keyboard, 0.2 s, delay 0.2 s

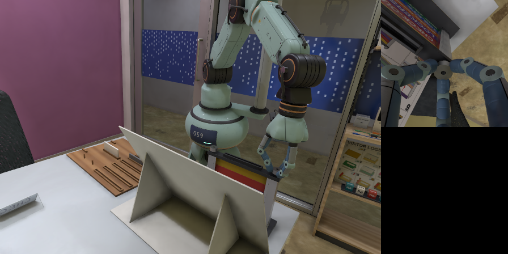R 250 291 522, 0 100 0, 90 0 -45, 18, tips 0 -19 146, 15 8 146, -15 6 146. Base. Camera 491, 2 34 94, 100 -7 0

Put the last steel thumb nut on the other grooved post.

> f1 e23 j1 x15
